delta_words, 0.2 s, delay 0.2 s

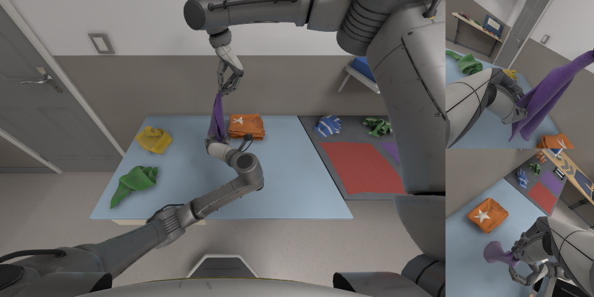R -2 267 534, -38 93 -2, 93 38 4, 0, tips 18 47 134, 27 55 136, 5 53 135, -11 52 132. L -15 445 464, 7 37 93, 100 0 -7, 22, tips 15 -32 134, 24 -70 135, 6 -70 135, -12 -71 131. Base. Head 0 48. Camera 1398, 0 75 67, 100 0 0

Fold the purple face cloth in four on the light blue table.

R right 0 tipaway 0t505538477i492475487m500489493r500500500 L left 1 close 10t501495500i500504500m500506500r500504500 B500500500
